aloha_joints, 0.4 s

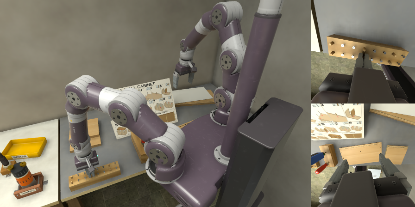R joints 15 5 15 115 0 40 -4, 383 -276 1123, 8 -2 -100, -21 -98 0, 94. L joints 23 49 23 95 0 13 -44, 407 336 858, 0 0 -100, -34 -94 0, 6. Torso joints 796. Base. Camera -228 487 1659, 61 -55 -57, -68 -74 -2
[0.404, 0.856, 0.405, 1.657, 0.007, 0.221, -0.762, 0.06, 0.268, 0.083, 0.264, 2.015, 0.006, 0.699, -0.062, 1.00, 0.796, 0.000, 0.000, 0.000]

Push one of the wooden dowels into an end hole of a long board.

[0.387, 0.738, 0.395, 1.738, 0.005, 0.269, -0.760, 0.00, 0.268, 0.083, 0.264, 2.016, 0.006, 0.698, -0.063, 1.00, 0.796, 0.000, 0.000, 0.000]
